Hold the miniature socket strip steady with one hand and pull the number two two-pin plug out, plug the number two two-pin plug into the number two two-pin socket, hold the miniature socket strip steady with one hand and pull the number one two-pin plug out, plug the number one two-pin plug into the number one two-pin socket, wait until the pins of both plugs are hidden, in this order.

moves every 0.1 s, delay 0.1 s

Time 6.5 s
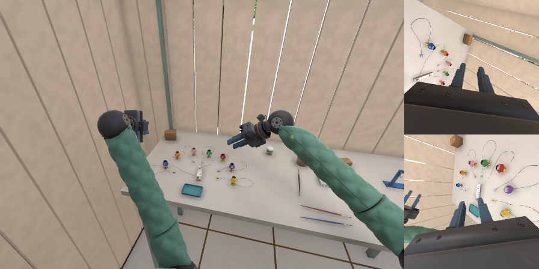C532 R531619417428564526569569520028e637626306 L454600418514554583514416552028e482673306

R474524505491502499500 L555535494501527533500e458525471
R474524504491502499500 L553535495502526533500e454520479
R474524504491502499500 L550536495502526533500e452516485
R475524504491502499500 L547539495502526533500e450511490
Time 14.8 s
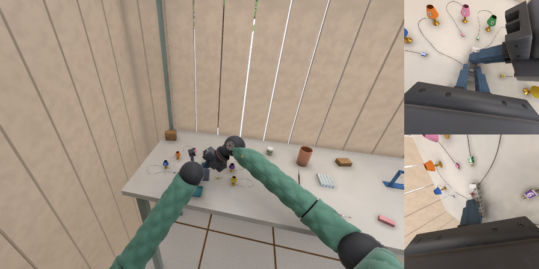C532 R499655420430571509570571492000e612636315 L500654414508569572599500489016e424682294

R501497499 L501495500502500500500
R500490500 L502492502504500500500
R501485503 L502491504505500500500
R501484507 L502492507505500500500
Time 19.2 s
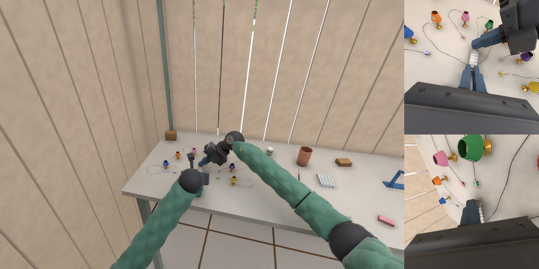C532 R500655430430570509570571492000e608632320 L500653411509561579599500489007e421683289

L501504499
L500504499
L500503499
hold
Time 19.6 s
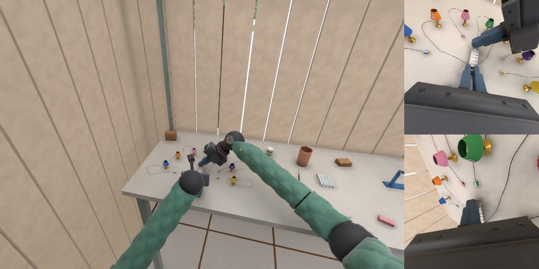C532 R500655430430570509570571492000e607632321 L500654411509561579599500489007e421683288

L500501499
hold
hold
L500499499500500500500
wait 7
L500499499500500500514
L500499499500500500509
hold
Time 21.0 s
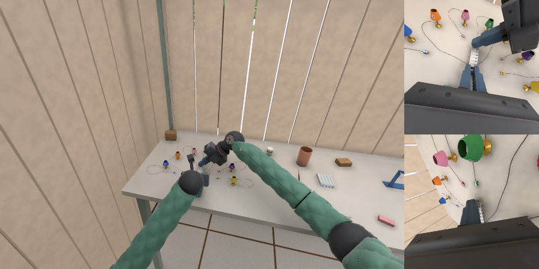C532 R500655430430570509570571492000e607632321 L500654411509561579599500489007e420683288

L501498499
hold
hold
R501506498 L501497499
R501498498 L501494500
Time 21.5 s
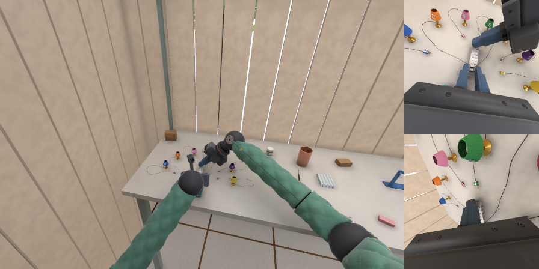C532 R500655430430570509570571492000e608632321 L500654411509561579599500489016e420683288

R502489498 L500489499499500500500
R506478498 L500480494
R513470497500500499540 L499473486500500500534e505498508
R524466495500500500540 L498468475e504499503
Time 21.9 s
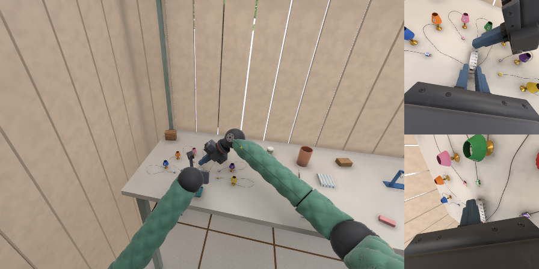C532 R501651429430571508571570491000e609630320 L499650410509562578599500489016e421682289

R532466494500500500540 L497467467e503500500
R535470494500500500540 L497470464e502500498
R533476495 L497477467e502501497
R526483497 L498484474e501501498
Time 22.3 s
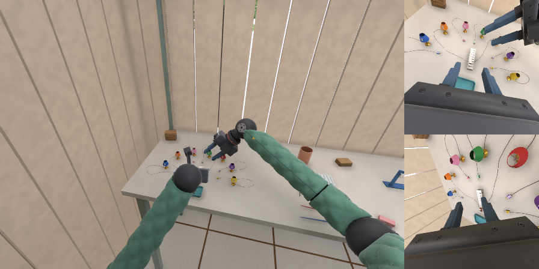C532 R513638428431572509571570491051e618625320 L498637398509561579599500488050e421683289

R518488498 L498489482e502501499
R508494498 L499494491
hold
L500499499
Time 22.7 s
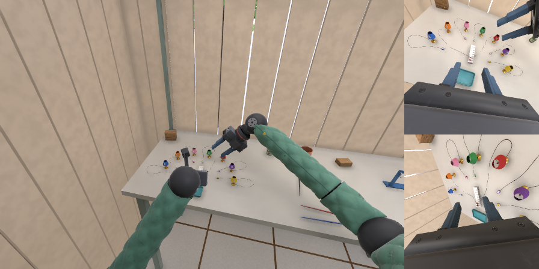C532 R521633427431572509571570491051e623623318 L497632390509561579599500488050e421683288

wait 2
R501499499
R500499499 L500499498
hold
R499499498
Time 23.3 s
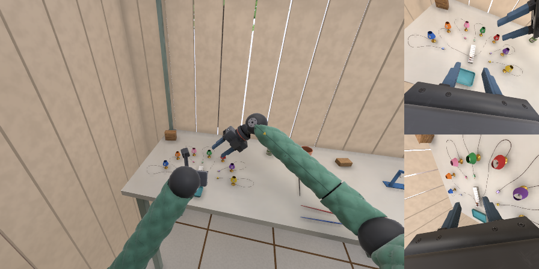C532 R521633427431572508571570491051e623623318 L497632390509561578599500489050e421683288

L500499499
hold
hold
hold
